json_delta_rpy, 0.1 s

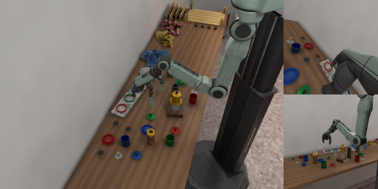R 489 -244 1029, 1 0 -100, 92 -39 1, 50, tips 20 9 149, 20 103 150, 8 52 89, -13 48 79. Base. Camera 902 842 2180, -25 -67 -70, -93 38 -3

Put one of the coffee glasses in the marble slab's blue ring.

{"arm": {"position": {"x": -19.6, "y": -12.7, "z": -11.9}, "rotation": {"roll": 0.0, "pitch": 0.1, "yaw": -2.1}, "grip": 0.45}}
